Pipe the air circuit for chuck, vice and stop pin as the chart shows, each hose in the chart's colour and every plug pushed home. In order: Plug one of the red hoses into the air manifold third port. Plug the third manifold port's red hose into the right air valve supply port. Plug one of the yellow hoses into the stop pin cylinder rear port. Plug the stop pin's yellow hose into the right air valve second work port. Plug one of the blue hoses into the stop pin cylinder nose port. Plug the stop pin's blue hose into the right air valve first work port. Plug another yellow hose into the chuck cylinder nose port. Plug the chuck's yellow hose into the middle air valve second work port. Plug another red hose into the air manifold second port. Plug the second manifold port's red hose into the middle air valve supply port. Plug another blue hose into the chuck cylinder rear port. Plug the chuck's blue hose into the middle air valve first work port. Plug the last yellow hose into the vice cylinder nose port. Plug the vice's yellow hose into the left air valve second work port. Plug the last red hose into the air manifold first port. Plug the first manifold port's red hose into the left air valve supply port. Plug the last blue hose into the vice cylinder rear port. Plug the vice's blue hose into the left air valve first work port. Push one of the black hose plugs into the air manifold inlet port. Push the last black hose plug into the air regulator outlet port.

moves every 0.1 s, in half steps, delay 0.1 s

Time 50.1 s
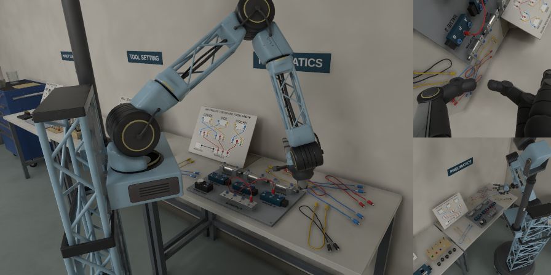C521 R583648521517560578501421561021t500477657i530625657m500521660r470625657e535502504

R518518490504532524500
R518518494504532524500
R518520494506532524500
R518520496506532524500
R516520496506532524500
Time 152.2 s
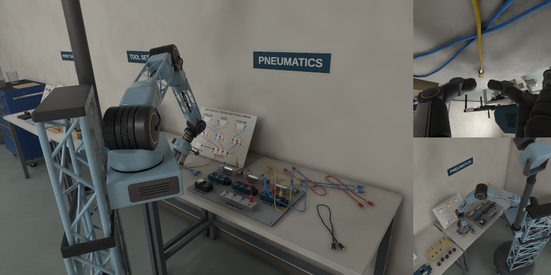C521 R436692633442580485509488401021t500477658i530624657m500521660r470622659e453542582

R500522498
R500514500
R500508500
hold
hold
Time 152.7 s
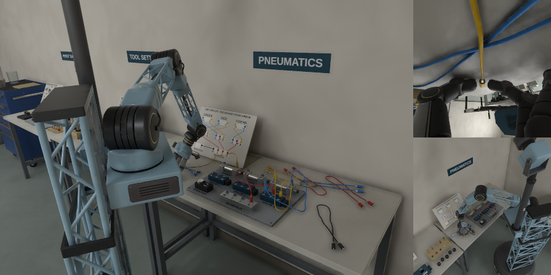C521 R436696633442580485509488401020t500478656i530624657m500521660r470622659e454544582

Rt500500502m500498500r500503497
Rt500504502m500495500
Rm500495500
Rt500504501m500495500r500503497
Rt500503501m500495500
Rt500503501m500495500
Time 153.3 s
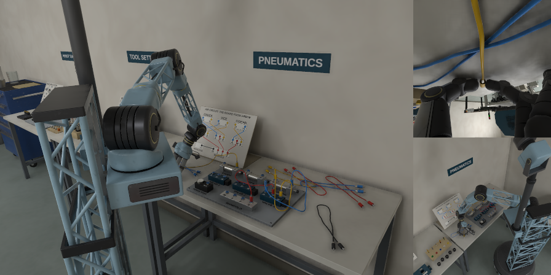C521 R436696633443581486509488401010t500482657i530624657m500515660r470621660e454544582

Rm500494500
Rt500503500m500494499
Rt500501499m500496497
Ri500497503m500495496r500502498
Rt500502498i500495504r500501499
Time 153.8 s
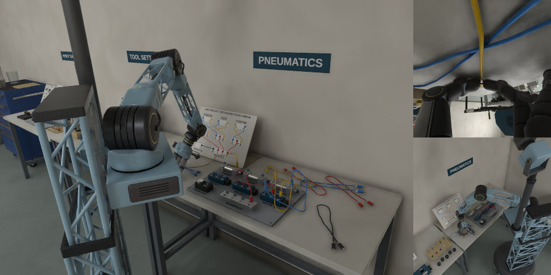C521 R436696633442581485509488401006t500483657i530624657m500512660r470620661e454544582

R498498498t500504499i500494505m500493497r500499500
R500490498t500505499i500493506m500492497
R500480498t500505498i500494504m500492496r500500499
R500472498t500506497i500493505m500491495r500501499
R500464498i500492505m500489494r500499500
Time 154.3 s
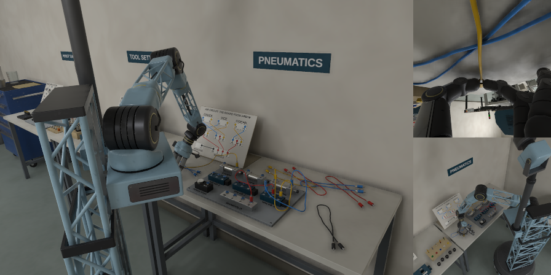C521 R436693633442580485508488401005t500483658i530614665m500512661r470614666e453541581

R500456500t500507496i500492505r500499501
R500442502i500492505m500488493r500498501e486456488
R500438498t500508496i500492505r500499500
R498456498i500492504r500498501
Ri500492504r500494503
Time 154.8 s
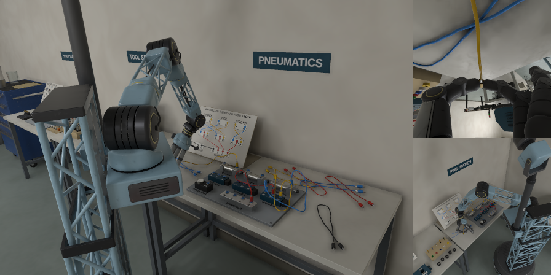C521 R436680633443581486508488401005t500483658i530603672m500512661r470609669e451531579

R500500500i500492504r500492505
hold
Rr500493504
R502486498504494500500r500497502
R502458498514480502500
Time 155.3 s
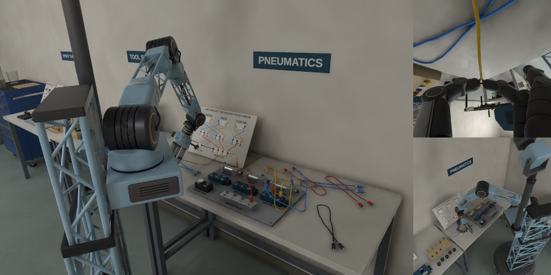C521 R436680633443581485510489401005t500483658i530595676m500512661r470600675e451531578

R504436496520470502500
R506430494522466502500t500509495m500485492r500501499
R508436494522466502500t500511494m500483490
R508440494522464504500t500512493m500481488
R508438494522464504500t500513491m500479486r500498501
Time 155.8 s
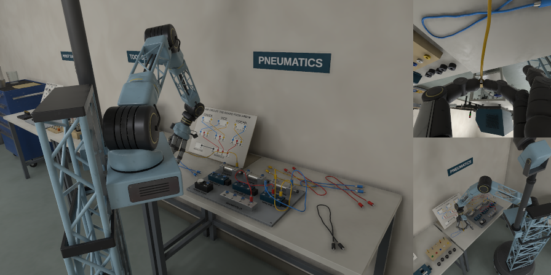C521 R438664632445582485537508407005t500484658i530595676m500512661r470601674e453517572

R508438492522464504500t500514491m500478485
R508438494522466502500t500515491i500501500m500477485r500498501
R508440492522466502500
R508440492522466502500t500516490m500476484e502454470
R510440492520464504500m500475483r500499500e502456470
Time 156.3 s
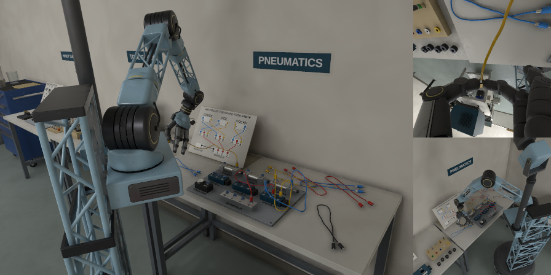C521 R440649630448584486562526426005t500484658i530596676m500512661r470598675e455504565

R514440490520464502500
R520440486520464502500
R526442480522464502500i500499500r500497501
R532444476520464504500
R540450470520464504500
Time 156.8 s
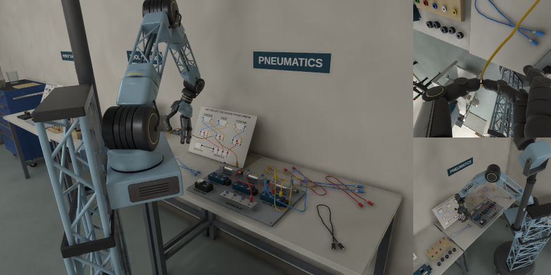C521 R445634626451586487581539456005t500484658i530595676m500512661r470595676e458493556

R546454466520464504500
R552458462518464502500
R558464460518464502500
R560470458518464504500
R562476456518464504500
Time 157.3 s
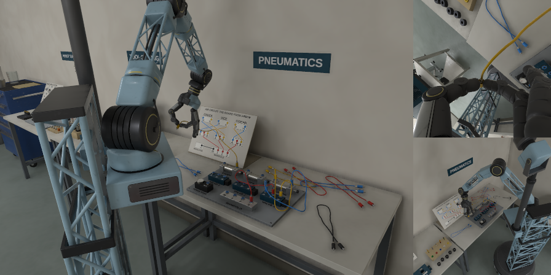C521 R458624617453587487588546490005t500484658i530595676m500512661r470595676e466484545

R566480452516462504500
R566482452516462504500
R568488452514462506500
R570490450514462506500
R570492452516462506500
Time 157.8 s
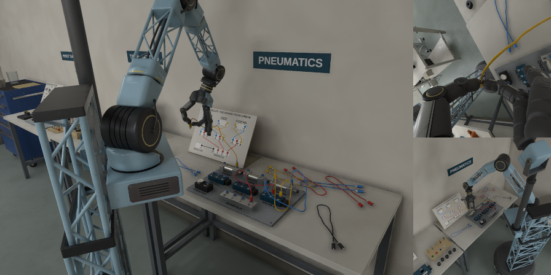C521 R475620604454588485584548526005t500484658i530595676m500512661r470595676e476480537

R570496452516462506500e534494474
R570498450516464506500
R570500450514464506500
R572502450514462506500
R572504450514462508500
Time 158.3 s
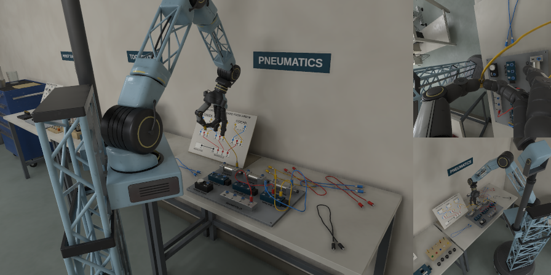C521 R493620592455588483567546558005t500484658i530595676m500512661r470595676e486478530

R570506450516462508500
R570508450516462508500
R568512450514462508500
R568516452514464510500
R568520454514464510500
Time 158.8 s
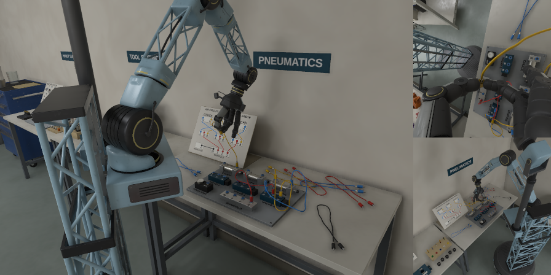C521 R510623579454587480540540582005t500484658i530595676m500512661r470595676e498481524

R568524454514464510500
R564530454514462510500
R560536458512462512500
R554542464512464514500
R544550470512464514500
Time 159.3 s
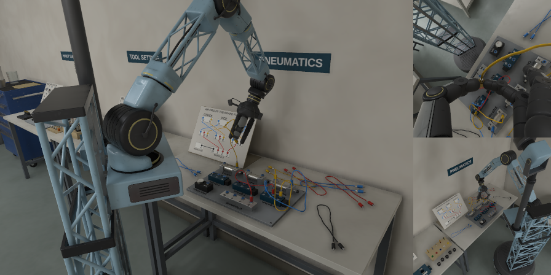C521 R526630569452585476507531595005t500484658i530595676m500512661r470595676e512488520

R536558476512464514500e548550510
R526560482510462514500
R520562488510462514500
R514564492510462514500m500474482
R512564492510464514500
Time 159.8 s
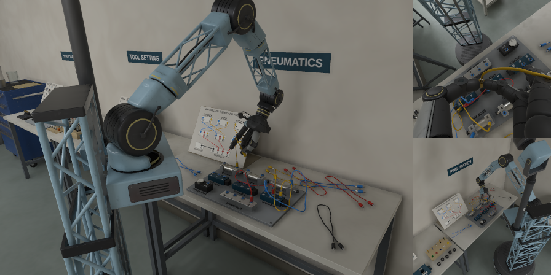C521 R533646564451581468473520594004t500484658i530595676m500512661r470595676e524502523

R508562494510464516500
R508562496510464516500
R510562494510464516500
R508566494510466516500
R506572496508470516500
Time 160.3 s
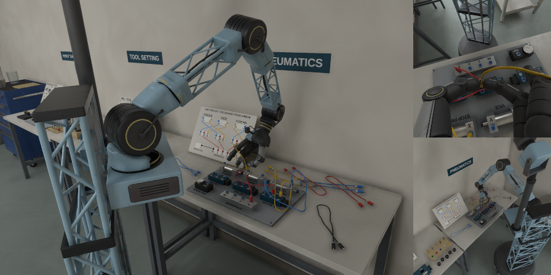C521 R535662562450577460443506582004t500484658i530595676m500512661r470595676e533519527

R504574498504478514500
R504566500502488508500
R502546500
R500522498t500515491i500499501m500476484
Rt500512493i500498501m500480488r500498501
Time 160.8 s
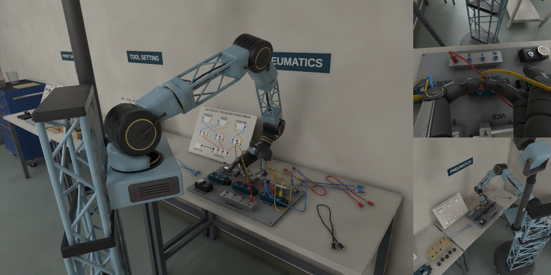C521 R536675562449574456434500576004t500484658i530595676m500512661r470595676e537533530

Rt500509495i500496502m500485491r500496502
Rt500508495i500498501m500486492r500498501
hold
R502500502i500501499r500502499
R508504504
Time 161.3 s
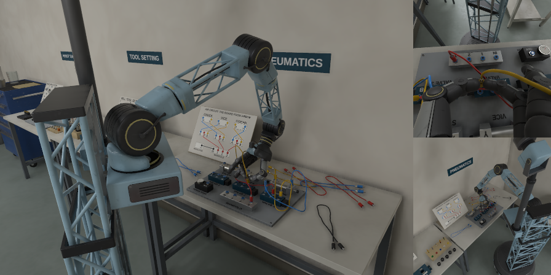C521 R536675562450574456435500576004t500484659i530592677m500511661r470592677e537532530

R512506508
R514508508
R512508508
R506512504
R500512498
